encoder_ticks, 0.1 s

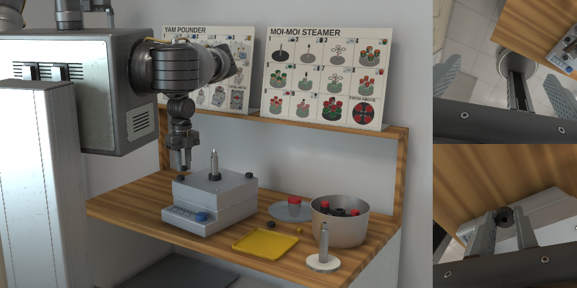R joints 86 -5 -113 64 -68 6 -78, 560 -16 142, 0 0 -100, 86 -52 0, 24. L joints 143 16 -139 71 -85 55 125, 560 297 589, 0 0 -100, 0 -100 0, 110. Torso joints 925. Camera -965 -808 703, 88 39 -27, 39 -92 -3
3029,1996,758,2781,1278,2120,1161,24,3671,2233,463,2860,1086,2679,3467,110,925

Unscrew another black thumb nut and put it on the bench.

2956,1946,813,2730,1246,2045,1452,0,3671,2233,463,2859,1086,2679,3468,110,925
